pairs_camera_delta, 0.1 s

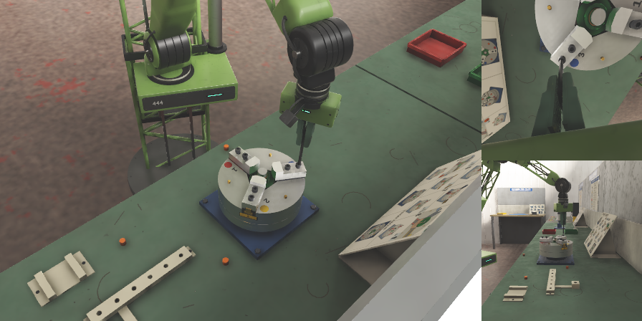R 135 -33 927, -2 70 72, -92 -30 27, 5. Base. Camera 838, 2 -70 -72

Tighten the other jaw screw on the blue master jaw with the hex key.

position x=-1 y=-1 z=+0 rotation rx=+0.5 ry=-14.4 rz=-14.5 grip=-5 | base forward=+0 left=+0 turn_left=+0.0
